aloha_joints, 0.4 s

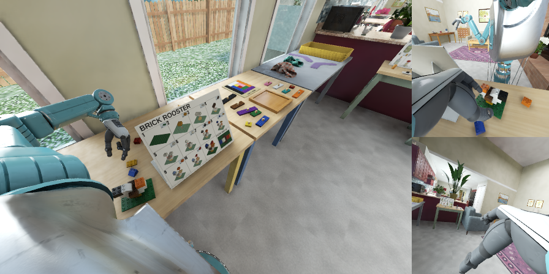R joints 31 13 13 128 -6 -78 41, 571 -392 314, 71 1 -71, 51 -70 50, 96, tips 15 -12 123, 21 106 124, 4 106 125. L joints -34 74 34 79 122 -111 -72, 208 510 157, -60 -23 -77, -36 93 0, 29, tips 15 -17 124, 15 -77 126, 7 -44 74. Torso joints 251. Base. Head 36 46. Camera 155 49 585, 56 41 -72, 59 -81 0
[-0.588, 1.300, 0.589, 1.372, 2.124, -1.934, -1.260, 0.30, 0.015, -0.017, 0.124, 0.015, -0.077, 0.126, 0.007, -0.044, 0.074, 0.538, 0.219, 0.234, 2.233, -0.106, -1.354, 0.714, 1.00, 0.015, -0.012, 0.123, 0.021, 0.106, 0.124, 0.004, 0.106, 0.125, 0.251, 0.000, 0.000, 0.000, 0.629, 0.805]

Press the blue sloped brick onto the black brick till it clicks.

[-0.589, 1.297, 0.594, 1.375, 2.123, -1.934, -1.257, 0.30, 0.015, -0.017, 0.124, 0.015, -0.077, 0.126, 0.007, -0.044, 0.074, 0.538, 0.219, 0.234, 2.231, -0.107, -1.354, 0.714, 1.00, 0.015, -0.012, 0.123, 0.021, 0.106, 0.124, 0.004, 0.106, 0.125, 0.251, -0.006, 0.014, -0.038, 0.629, 0.805]
